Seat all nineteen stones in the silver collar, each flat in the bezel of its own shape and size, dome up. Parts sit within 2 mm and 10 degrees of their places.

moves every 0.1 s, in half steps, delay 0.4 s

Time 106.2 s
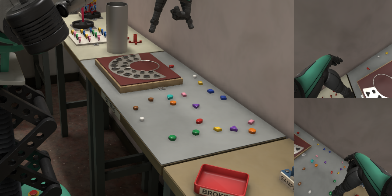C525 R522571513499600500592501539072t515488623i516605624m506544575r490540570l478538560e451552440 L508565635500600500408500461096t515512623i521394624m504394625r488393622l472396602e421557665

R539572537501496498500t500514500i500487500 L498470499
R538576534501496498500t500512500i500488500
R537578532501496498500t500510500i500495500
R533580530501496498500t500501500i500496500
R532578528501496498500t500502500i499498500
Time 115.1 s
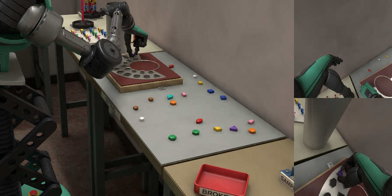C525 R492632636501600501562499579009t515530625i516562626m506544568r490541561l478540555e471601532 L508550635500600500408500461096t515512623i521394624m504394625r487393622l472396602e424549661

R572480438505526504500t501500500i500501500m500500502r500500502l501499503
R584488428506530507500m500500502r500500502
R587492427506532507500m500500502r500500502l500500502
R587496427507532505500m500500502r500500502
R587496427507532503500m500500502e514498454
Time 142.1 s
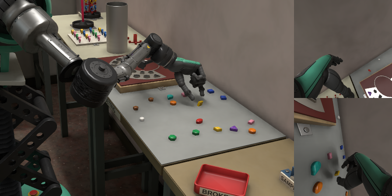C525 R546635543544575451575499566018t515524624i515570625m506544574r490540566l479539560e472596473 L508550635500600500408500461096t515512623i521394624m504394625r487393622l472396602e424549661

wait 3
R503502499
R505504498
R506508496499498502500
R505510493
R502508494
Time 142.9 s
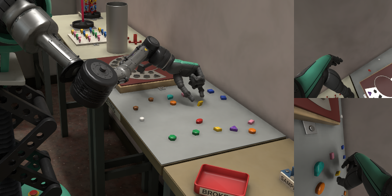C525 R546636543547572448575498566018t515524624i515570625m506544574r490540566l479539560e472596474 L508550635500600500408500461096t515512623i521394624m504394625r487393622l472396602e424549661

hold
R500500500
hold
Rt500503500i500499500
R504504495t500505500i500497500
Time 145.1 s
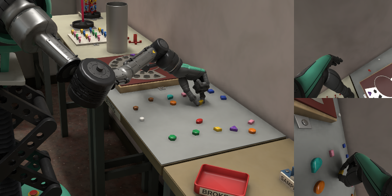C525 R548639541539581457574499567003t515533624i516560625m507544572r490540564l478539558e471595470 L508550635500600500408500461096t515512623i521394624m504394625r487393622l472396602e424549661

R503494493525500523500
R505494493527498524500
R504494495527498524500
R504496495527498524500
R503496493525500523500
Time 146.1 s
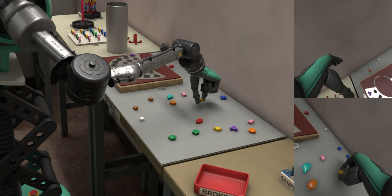C525 R549637540499600503574499567003t515534625i516560626m507544568r490541561l479540555e470590465 L508550635500600500408500461096t515512623i521394624m504394625r487393622l472396602e424549661

R504500495525500523500
R504502495525500523500
R502502494524498522500
R502504494519498516500
R501508496513500511500
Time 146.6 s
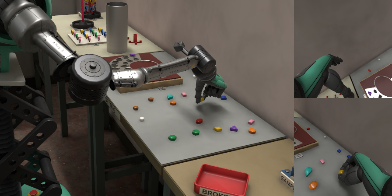C525 R549637539480595523573499568003t515534625i516560626m507544568r490541561l479540555e471591466 L508550635500600500408500461096t515512623i521394624m504394625r487393622l472396602e424549661

R501512498508500507500
R500514500
R500512500500500500500
R500512500
Rt499505498
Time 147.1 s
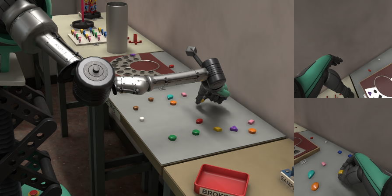C525 R549638539464584540573499568003t515534625i516560626m507544568r490541561l479540555e472594471 L508550635500600500408500461096t515512623i521394624m504394625r488393622l472396602e424549661

hold
hold
hold
R499502502t498504499i500496499
R499500502t499501500i500499500
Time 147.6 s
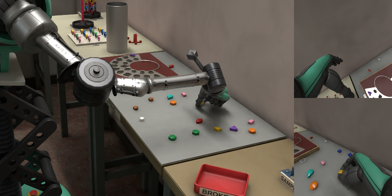C525 R550640538464584541573498568003t516534625i516560626m507544568r490541561l479540555e473595472 L507550635500600500408500461096t515512623i521394624m504394625r488393622l472396602e424549661

Rt500499500i500501500
Ri500501500
Rt501498500i500502500
R498500499t500497500i500503500
Rt500493500i500506500m500500501r500500501l500500501
R500498500t499491500i499506500m500499503r500500502l500500502
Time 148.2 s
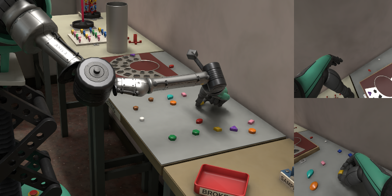C525 R550640539464584541573499568004t515533625i516561626m507544568r490541561l479540555e473595472 L508550635500600500408500461096t515512623i521394624m504394625r487393622l472396602e424549661

R500492500t499491500m500499504r500499503
R500484500r500499503l500500502
R500470500t500499500m500500502r500500502l500500502
R498462499t500502500m500500502r500500502
R498472499
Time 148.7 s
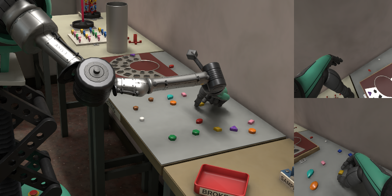C525 R550640539464584541573499568012t516528624i516567626m507544569r490541562l478540556e473595472 L508550635500600500408500461096t515512623i521394624m504394625r488393622l472396602e424549661

R500488500l500499501
Rl501499501
hold
hold
hold
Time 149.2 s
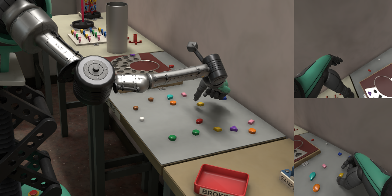C525 R549634539464584541573499568016t515524624i515569626m507543573r490540565l478540558e473593470 L508550635500600500408500461096t515512623i521394624m504394625r487393622l472396602e424549661

hold
R498500499495498496500
R497500501490496492500
R499498504482492484500
R497498507480490479500
R495498507477488476500
R494500504478488474500
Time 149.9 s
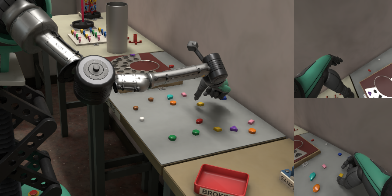C525 R550634539464585540573499568016t515525624i515569626m507543574r490540566l479539559e473593471 L508550635500600500408500461096t515512623i521394624m504394625r487393622l472396602e424549661

R496500505478488474500
R495502507478488474500
R495502507478488474500e498486488
R496504505482488476500
R497506503487492480500
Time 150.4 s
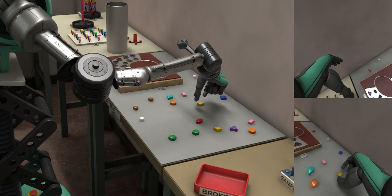C525 R549634539478595522566498575016t515525624i515569626m507543574r490540566l479539559e473591468 L508550635500600500408500461096t515512623i521394624m504394625r487393622l472396602e424549661

R497510503491494486500
R499506502494496493500
hold
R500500500
hold
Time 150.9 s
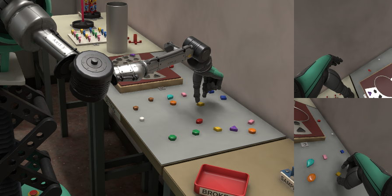C525 R549635540497600504558498581016t515525624i515569626m507543574r490540566l479539559e472589466 L508550635500600500408500461096t515512623i521394624m504394625r487393622l472396602e424549661

hold
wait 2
R500510500501502498500t500505500i501493499
R500520500
R498522499500502500500
R498514499t500504500i500496500
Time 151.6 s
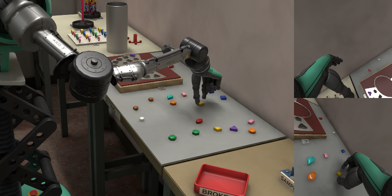C525 R549636540500600501557499582016t515525624i515569626m507543574r490540566l479539559e472589466 L508550635500600500408500461096t515512623i521394624m504394625r487393622l472396602e424549661

R500506500t500504500i500497500
Ri500497500
Rt499505500i500496500
Rt499505500
R499500502t499506499i500496500
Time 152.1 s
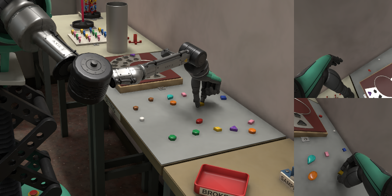C525 R549640540501600501558498582007t515530624i516561625m507543574r490540566l479539559e471590466 L508550635500600500408500461096t515512623i521394624m504394625r487393622l472396602e424549661

R494484504t500505498i500497499
R485464511500496500500i501496498m500501498r500501498l500500498
R463452535500488500500t501506499i501493498m500500497r500500497
R439454558500482500500m500500497l500500497
R422464572500478500500i501494499m500500497r500500497
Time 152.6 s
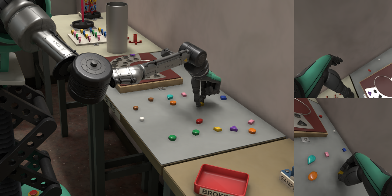C525 R549639540501600501558499582002t514533625i516559626m507543574r490540566l479539559e471590466 L507550635500600500408500461096t515512623i521394624m504394625r487393622l472396602e424549661

R419474575500476500500
R418482577500474500500
R417486579500474500500
R415488578500476500500m500500499r499501499l500501499
R415490578499476502500e515512534
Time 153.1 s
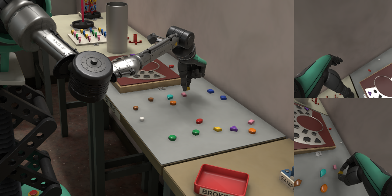C525 R536629552501600501547498588002t515534625i516558626m507544570r491540562l479539556e472589465 L508550635500600500408500461096t515512623i521394624m504394625r487393622l472396602e424549661

R415490578499474502500e517512539
R417490579500474500500
R417494579500476500500
R418496577502476501500
R419500575501476503500
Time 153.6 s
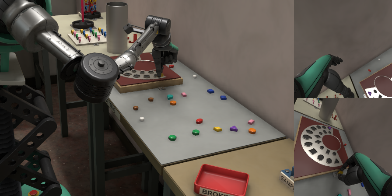C525 R517626570501600501528499596002t515534625i516558626m507544569r490541561l479540555e474592472 L508550635500600500408500461096t515512623i521394624m504394625r487393622l472396602e424549661

R423504571500478500500
R442514555500482500500t502505498
R463522535500488500500
R483516515
R494506504
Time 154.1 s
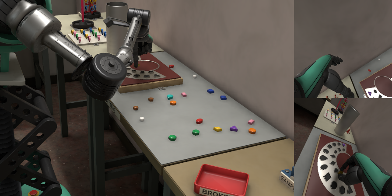C525 R496625590500600501507499600002t515534625i516558626m507544568r490541561l478540555e478596485 L508550635500600500408500461096t515512623i521394624m504394625r487393622l472396602e424549661

hold
hold
hold
hold
hold
R502506501500498500500
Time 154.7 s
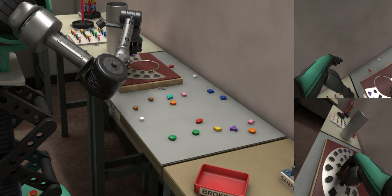C525 R487628598500600501498499600002t516534624i516558626m507544568r490541561l478540555e478599492 L508550635500600500408500461096t515512623i521394624m504394625r488393622l472396602e424549661

R504512501499496502500
R504514501
R502512501
R500508500
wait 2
R500502500t500502500i500497499
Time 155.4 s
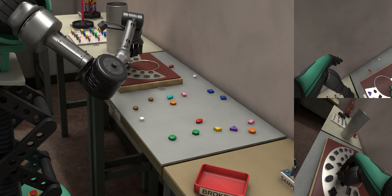C525 R488630598499600501496499600001t516534624i516558626m507544568r490541561l478540555e477600493 L508550635500600500408500461096t515512623i521394624m504394625r487393622l472396602e424549661

R500504500t501500500i500499500
Rt500499500i500501500
Rt500499500i500502500
R500500500t500498500i500503500
R503496499t500498500i500504500
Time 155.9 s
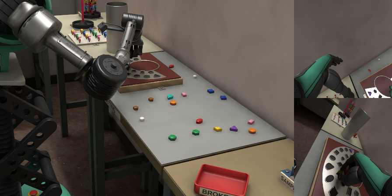C525 R488631598499600501496499600002t516533625i516558626m507544568r490541561l478540555e477600493 L508550635500600500408500461096t515512623i521394624m504394625r488393622l472396602e424549661

R513484494500506500500t500491499i499511499m500500502r500500502l500500501
R529474488503514499500t499490499i499511499m500499503r500499503l500500502
R553474476503524499500t499494500i499507500m500499504r500499504
R573482468500534500500l500500502
R584490462500540500500m499500502r500500502
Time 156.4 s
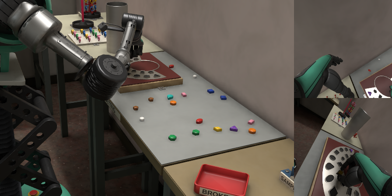C525 R488631598499600501496499600007t516531625i516562626m507544568r490541561l478540555e477600493 L508550635500600500408500461096t515512623i521394624m504394625r487393622l472396602e424549661

R586492463500542500500m499501502r500500502
R586494461500542500500
R588494462500542500500l501499501
R588498462500540500500
R586500461500540500500
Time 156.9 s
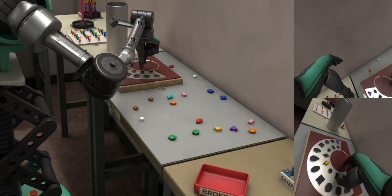C525 R504627591500600502522498597019t515523625i515571626m506543573r490540565l478540558e478597488 L508550635500600500408500461096t515512623i521394624m504394625r487393622l472396602e424549661

R586500463501542498500l500499501e508488497
R586500463499542497500
R587502463498542499500
R587502463500542500500
R586506463501540498500
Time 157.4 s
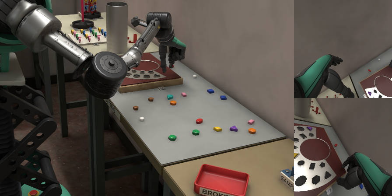C525 R526626581500600502556499583019t515523625i515571626m506543574r490540566l479539559e478595485 L508550635500600500408500461096t515512623i521394624m504394625r487393622l472396602e424549661

R586512461501540498500
R581522463500538500500
R572532470500534500500
R547538480499524497500
R523538492499512497500
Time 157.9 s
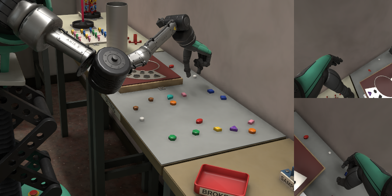C525 R549627572501600501582499558019t515523625i515571626m506544574r490540566l478539560e480593488 L508550635500600500408500461096t515512623i521394624m504394625r488393622l472396602e424549661

R505526498
hold
hold
hold
R500500500
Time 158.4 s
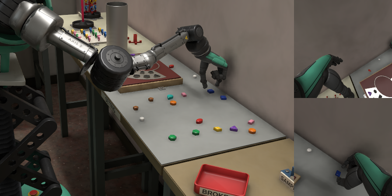C525 R561635566501600500592499539019t515523625i515571626m506544574r490540566l478539560e481594493 L508550635500600500408500461096t515512623i521394624m504394625r488393622l472396602e424549661

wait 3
R500508500t500506500i500494500
R500518500
R500520500500498500500t500506500i500493500
R500512500t500505500i501493500
R500506500t500504500i501493500
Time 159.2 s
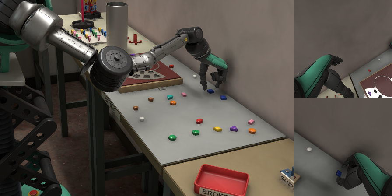C525 R562636566501600500592499539019t515523625i515571626m506544574r490540566l478539560e481594493 L508550635500600500408500461096t515512623i521394624m504394625r487393622l472396602e424549661

Rt500505500i501493500
Rt500502499i500497499
Rt500506498i500494498m500500499r500500498l501501499
R498500499m500500497r500500497l501501498
R496482499l501500497
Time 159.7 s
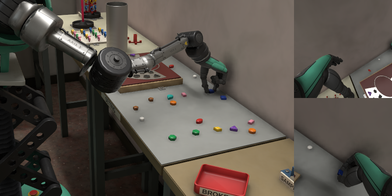C525 R562639566501600501592498540007t515530625i516561626m506544574r490540566l478539560e481595494 L507550635500600500408500461096t515512623i521394624m504394625r487393622l472396602e424549661

R492460503500498500500m500500497r500500497l500500497
R474436516500492500500t501506499m500500497
R450430528500486500500e504482484
R428442541500478500500m500500498r500501498l500501499
R414462548500474500500
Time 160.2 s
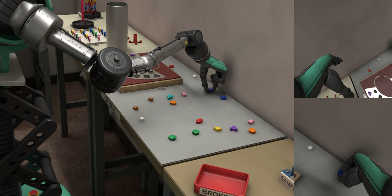C525 R561638566501600500592499540006t515531624i516559626m506544572r490540564l479539557e481595493 L508550635500600500408499461096t515512623i521394624m504394625r487393622l472396602e424549661

R406482553499470502500
R404488553500470500500
R403494554500470500500
R403498554499470502500
R405500555499470502500
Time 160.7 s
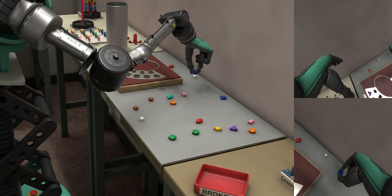C525 R546624575502600501584498554006t515531625i516559626m506544569r490541561l478540555e481593490 L508550635500600500408500461096t515512623i521394624m504394625r487393622l472396602e424549661

R405500555500470500500
R405502555500470500500e500508517
R403504554499470502500
R406506553499470502500
R405506555502470501500
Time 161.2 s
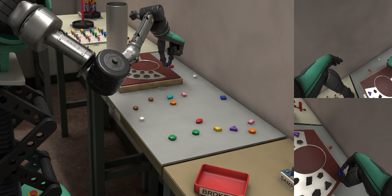C525 R522623589501600501567498574006t515531625i516559626m506544569r490541561l478540555e480596491 L508550635500600500408500461096t515512623i521394624m504394625r488393622l472396602e424549661

R405508555500470500500
R406508553500470500500
R407510551499472502500
R412512549501474503500
R431514539500478500500
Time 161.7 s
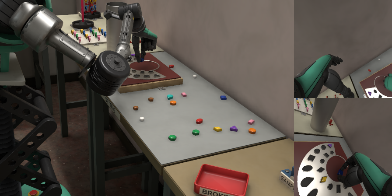C525 R497624603501600502545498589006t515531625i516559626m506544569r490541561l478540555e479599498 L508550635500600500408500461096t515512623i521394624m504394625r488393622l472396602e424549661

R453512527500484500500
R475508514
hold
hold
hold
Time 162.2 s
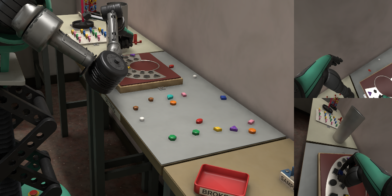C525 R477627615501600501524499597006t515531625i516559626m506544569r490541561l478540555e477602508 L508550635500600500408500461096t515512623i521394624m504394625r487393622l472396602e424549661

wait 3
R502504501
R502510501
R502516501
R500514500
R500510500
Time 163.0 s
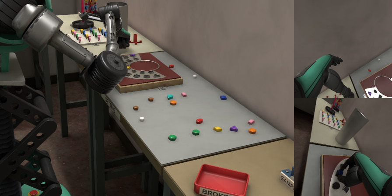C525 R475628616500600501522499597006t515531625i516559626m506544569r490541561l478540555e476603510 L508550635500600500408500461096t515512623i521394624m504394625r487393622l472396602e424549661

hold
hold
hold
Rt500503499i501497499
R500502500t500499500i500499500
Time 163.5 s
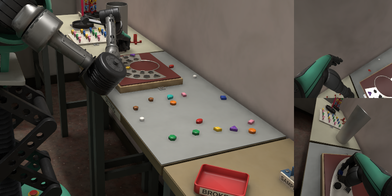C525 R475631616500600501522499597006t515531625i516559626m506544569r490541561l478540555e476604509 L508550635500600500408500461096t515512623i521394624m504394625r488393622l472396602e424549661

Ri500501500
Rt500499500i499502500
R500498500t500498500i499503500
R501494498t500497500i499504500
R507478492t500491500i499510500m500500502r500500502l500500501
R518464481500502500500t501493500l500500502
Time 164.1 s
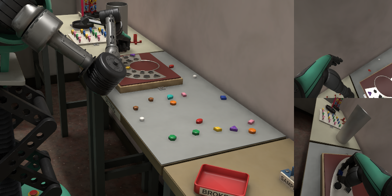C525 R475631616500600501522499597007t515529625i516560626m506544569r490541561l478540555e476604509 L508550635500600500408500461096t515512623i521394624m504394625r488393622l472396602e424549661

R543462457499506497500t500496500m500500502
R564468435500508496500m500500502r500500502l500500502e517474440
R581480420500510496500t500501500m500500502r500500502
R584490417500512496500m500500502r500500502
R584498417497512497500m500500502r500500502l501500501
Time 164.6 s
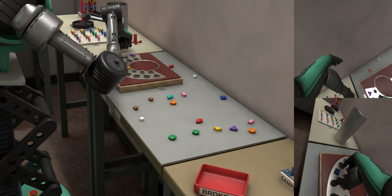C525 R477628614500600501523499597019t515522625i515569626m506544570r490541562l478540556e477603508 L508550635500600500408500461096t515512623i521394624m504394625r487393622l472396602e424549661

R584500417497512497500
R586500418498512495500
R586502418498512495500m500500501l500499501
R583506419498510495500
R584506417498512495500
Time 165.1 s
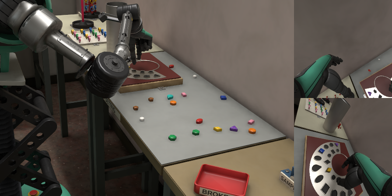C525 R496623595504600500531498595020t515522625i515571626m506544573r490541565l478540558e479597491 L508550635500600500408500461096t515512623i521394624m504394625r487393622l472396602e424549661

R584506417498512495500
R584506417498512495500
R583508419498512495500
R585508420498512495500e494478472
R585510420497512497500
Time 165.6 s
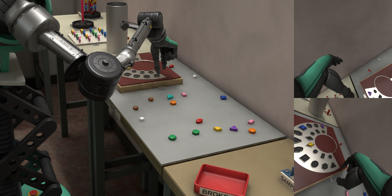C525 R518624575508600498541498591020t515522625i515571626m506544574r490541566l478539559e476592475 L508550635500600500408500461096t515512623i521394624m504394625r487393622l472396602e424549661

R586510418498512495500
R583510419498512495500
R583512419498512495500
R583512419497512497500
R585514420498512495500
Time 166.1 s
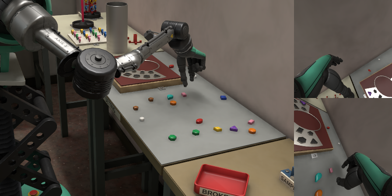C525 R542627552511599495551499586020t515523625i515571626m506544574r490541566l478539559e474587467 L508550635500600500408500461096t515512623i521394624m504394625r488393622l472396602e424549661

R585512420496512494500
R583514419496512494500
R581516420498512495500
R576518427498510495500
R561520442497508497500
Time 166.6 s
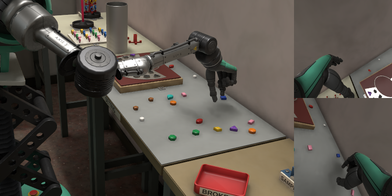C525 R562630533514599492559498581020t515523625i515571626m506544574r490541566l478539559e474586467 L508550635500600500408500461096t515512623i521394624m504394625r487393622l472396602e424549661

R544518459497506497500
R523510479
hold
hold
hold
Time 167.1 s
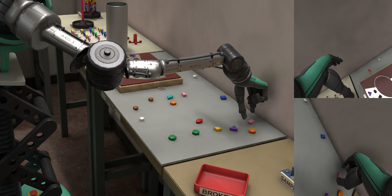C525 R582635513515598488566499575020t515523625i515571626m506544574r490541566l478539559e480585476 L508550635500600500408500461096t515512623i521394624m504394625r487393622l472396602e424549661

hold
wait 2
R497510501t500506500i501492500
R495522502
R495524502t500506500i501492500
R499514502t500506500i501492500
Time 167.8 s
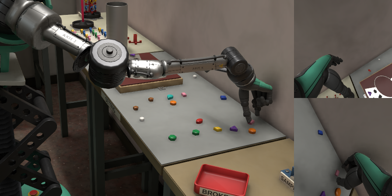C525 R584636511517598488567498575020t515523625i515571626m506544574r490541566l478539559e481585478 L508550635500600500408500461096t515512623i521394624m504394625r487393622l472396602e424549661

R500506500i501493500
R500506500t500506499i500492499
Rt501504499i500495499
Rt501507498i500494498m500500498r500500498l501500498
R500502500m500500497r500500497
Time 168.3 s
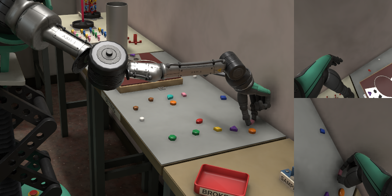C525 R583640512517598488567498575010t515528625i516562626m506544574r490541566l478539559e480586478 L508550635500600500408500461096t515512623i521394624m504394625r487393622l472396602e424549661

R493486506500498500500i501495498m500500497l501500497
R483466517500496500500m500500497r500500497e493488474
R459454540500490500500
R433456560500486500500m500500497r500501498l500501499
R416468577500482500500
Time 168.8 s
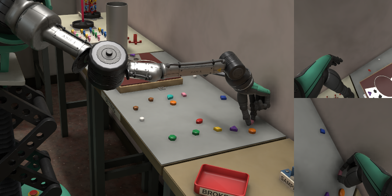C525 R583640512517598487567498575007t514529625i516559626m506544573r490540564l479539558e480586478 L507550635500600500408500461096t515512623i521394624m504394625r487393622l472396602e424549661

R415476580500480500500
R413484584499480502500
R413486584499480502500
R411488583499480502500
R412488581502480501500
